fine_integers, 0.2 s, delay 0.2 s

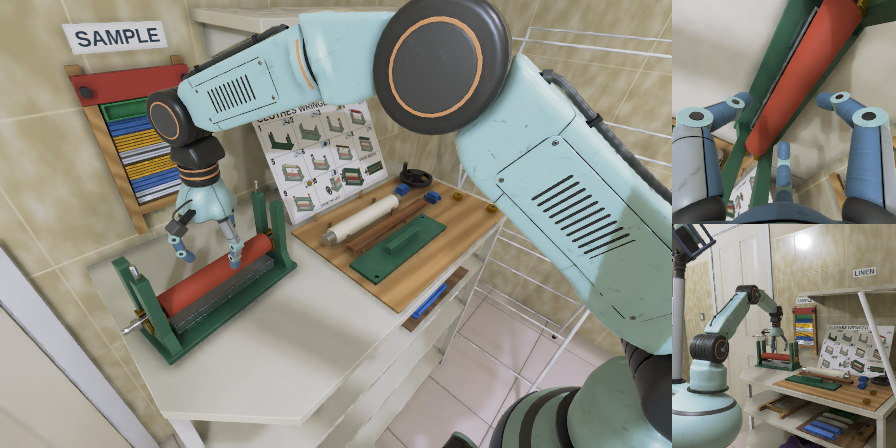R 570 222 123, 0 1 -100, 99 16 0, 81, tips 0 -48 147, 42 24 147, -42 24 147. Base. Camera 102 371 524, 57 -56 -60, -68 -73 3
56984,22154,12338,-20349,-23833,-190,8050,0,-4825,14705,4203,2445,14677,-4156,2377,14686,0,0,0

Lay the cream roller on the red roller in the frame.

55861,15290,19064,-20953,-23343,-59,8005,0,-4897,14704,4252,2476,14703,-4154,2346,14677,1,-9,0
